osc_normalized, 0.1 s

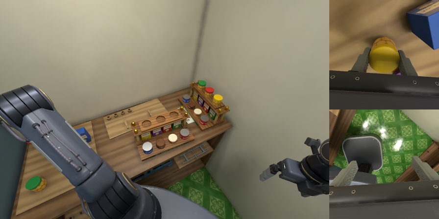R 310 -287 233, 0 0 -100, 0 -100 0, 110. L 154 684 63, 0 0 -100, 34 -94 0, 53. Base. Head 23 46. Camera 45 33 726, 63 27 -73, 39 -92 0

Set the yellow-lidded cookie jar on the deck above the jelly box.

[0.000, 0.000, 0.000, 0.000, 0.000, 0.000, -1.00, 0.004, -0.006, 0.142, 0.000, 0.000, 0.000, 0.22, 0.000, 0.000, 0.000, 0.000, 0.000]
